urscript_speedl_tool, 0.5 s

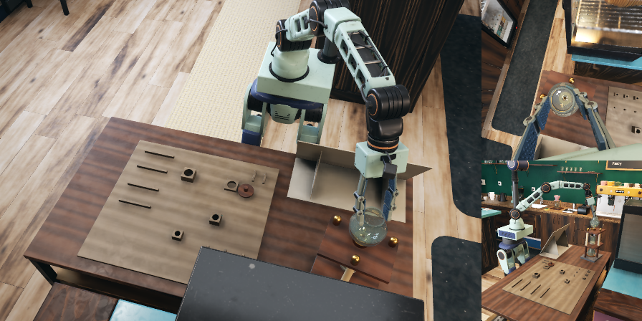R 327 840 517, 7 93 -37, -98 0 -19, 55. Base. Camera 2060, 1 78 63, 100 -1 0

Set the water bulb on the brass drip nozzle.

speedl(in_tool([-0.008, 0.000, 0.021, 0.00, 0.00, 0.00]), a=5)
rq_move(171)
set_base([0.000, 0.000, 0.000])
